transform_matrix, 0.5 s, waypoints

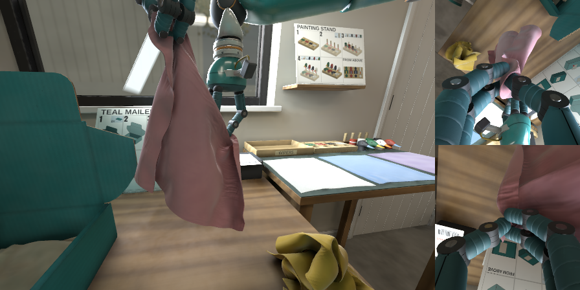R 494 -205 219, -1 0 -100, -8 100 0, 0, tips 0 -5 142, 12 4 144, -12 3 144. L 405 -73 369, 3 -6 -100, 90 44 0, 0, tips 0 2 146, 12 -6 147, -12 -5 148. Base. Head -25 15. Camera 190 -39 278, 88 -41 -26, -42 -91 0
right matrix: -0.997 -0.077 -0.010 0.494 -0.077 0.997 0.001 -0.205 0.010 0.002 -1.000 0.219; gripper: 0.000; thumb: 0.000 -0.005 0.142; index: 0.012 0.004 0.144; middle: -0.012 0.003 0.144
left matrix: -0.443 0.896 0.033 0.405 0.894 0.444 -0.057 -0.073 -0.066 0.004 -0.998 0.369; gripper: 0.000; thumb: 0.000 0.002 0.146; index: 0.012 -0.006 0.147; middle: -0.012 -0.005 0.148
base: 0.000 0.000 0.000
head: -0.435 0.261

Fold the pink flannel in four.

right matrix: -0.994 0.111 -0.007 0.472 0.111 0.994 0.005 -0.190 0.008 0.004 -1.000 0.203; thumb: 0.000 0.009 0.134; index: 0.012 -0.008 0.138; middle: -0.012 -0.008 0.138
left matrix: -0.475 0.880 0.006 0.412 0.880 0.475 0.010 -0.075 0.006 0.010 -1.000 0.405; thumb: 0.000 -0.021 0.131; index: 0.012 0.012 0.138; middle: -0.012 0.014 0.137
head: -0.433 0.263
